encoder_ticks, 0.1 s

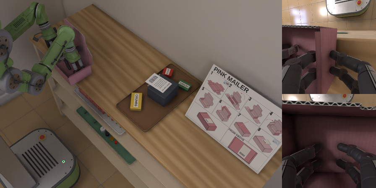R joints -23 -6 29 78 136 126 69, 440 -42 878, 0 1 -100, 1 100 1, 30, tips 18 -22 147, 18 24 147, -18 23 146, -18 -23 146. L joints 3 -6 19 90 157 133 42, 434 108 899, -3 -43 -90, 5 90 -43, 4, tips 18 7 142, 18 -13 144, -18 -13 144, -18 8 142. Torso joints 827. Base. Camera -73 -1092 2110, 42 43 -80, 71 -70 0
1785,1983,2377,2935,3597,3479,2835,30,18,-22,147,18,24,147,-18,23,146,-18,-23,146,2078,1981,2264,3077,3836,3558,2520,4,18,7,142,18,-13,144,-18,-13,144,-18,8,142,827,0,0,2048

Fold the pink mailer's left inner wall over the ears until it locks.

1783,1981,2366,2934,3601,3460,2848,37,18,-23,146,18,30,149,-18,23,146,-18,-26,148,2096,1985,2267,3073,3850,3575,2500,0,18,-11,130,18,25,116,-18,25,116,-18,-23,121,827,0,0,2048
